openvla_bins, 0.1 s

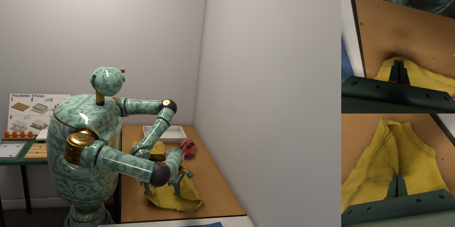R 36 403 1380, 7 93 36, -39 36 -85, 3. L -113 375 1318, 12 92 36, -14 -35 93, 2. Base. Camera 878, 7 -94 -34

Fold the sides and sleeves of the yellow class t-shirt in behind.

127 128 128 128 128 129 10 128 128 128 128 128 128 0 128 128 128
